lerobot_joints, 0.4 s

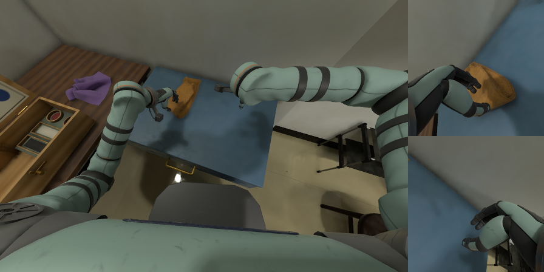R joints 83 48 -73 121 95 -130 161, 483 -115 882, 0 0 -100, 89 -46 0, 29, tips 13 19 105, 18 60 105, 3 60 105. L joints 25 25 -10 122 58 -97 36, 496 164 828, 13 -6 -99, -88 44 -14, 32, tips 12 -17 104, 18 -62 105, 3 -62 105. Torso joints 192. Base. Head 4 55. Camera 159 5 1287, 41 4 -91, 6 -100 -1
{"right_j1.pos": 83.2, "right_j2.pos": 48.1, "right_j3.pos": -73.2, "right_j4.pos": 120.8, "right_j5.pos": 94.8, "right_j6.pos": -130.1, "right_j7.pos": 161.1, "right_grip.pos": 36, "right_thumb_x.pos": 12.5, "right_thumb_y.pos": 18.6, "right_thumb_z.pos": 104.7, "right_index_x.pos": 17.9, "right_index_y.pos": 60.2, "right_index_z.pos": 105.2, "right_middle_x.pos": 3.2, "right_middle_y.pos": 60.3, "right_middle_z.pos": 105.4, "left_j1.pos": 24.8, "left_j2.pos": 25.4, "left_j3.pos": -10.1, "left_j4.pos": 122.2, "left_j5.pos": 58.3, "left_j6.pos": -97.4, "left_j7.pos": 35.6, "left_grip.pos": 40, "left_thumb_x.pos": 12.5, "left_thumb_y.pos": -17.0, "left_thumb_z.pos": 104.5, "left_index_x.pos": 17.9, "left_index_y.pos": -61.7, "left_index_z.pos": 105.5, "left_middle_x.pos": 3.2, "left_middle_y.pos": -61.7, "left_middle_z.pos": 105.5, "t1.pos": 192.1, "forward.pos": 0.0, "left.pos": 0.0, "turn_left.pos": 0.0, "pan.pos": 3.8, "tilt.pos": 55.0}

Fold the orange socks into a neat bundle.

{"right_j1.pos": 83.3, "right_j2.pos": 48.1, "right_j3.pos": -73.2, "right_j4.pos": 120.8, "right_j5.pos": 94.8, "right_j6.pos": -130.1, "right_j7.pos": 161.2, "right_grip.pos": 36, "right_thumb_x.pos": 12.6, "right_thumb_y.pos": 18.3, "right_thumb_z.pos": 104.7, "right_index_x.pos": 17.9, "right_index_y.pos": 59.6, "right_index_z.pos": 105.2, "right_middle_x.pos": 3.3, "right_middle_y.pos": 59.7, "right_middle_z.pos": 105.4, "left_j1.pos": 23.4, "left_j2.pos": 25.1, "left_j3.pos": -10.7, "left_j4.pos": 120.8, "left_j5.pos": 56.2, "left_j6.pos": -94.2, "left_j7.pos": 33.3, "left_grip.pos": 40, "left_thumb_x.pos": 12.6, "left_thumb_y.pos": -17.2, "left_thumb_z.pos": 104.5, "left_index_x.pos": 17.9, "left_index_y.pos": -61.8, "left_index_z.pos": 105.5, "left_middle_x.pos": 3.2, "left_middle_y.pos": -61.8, "left_middle_z.pos": 105.4, "t1.pos": 192.0, "forward.pos": -0.1, "left.pos": 0.2, "turn_left.pos": 0.0, "pan.pos": 3.7, "tilt.pos": 55.0}
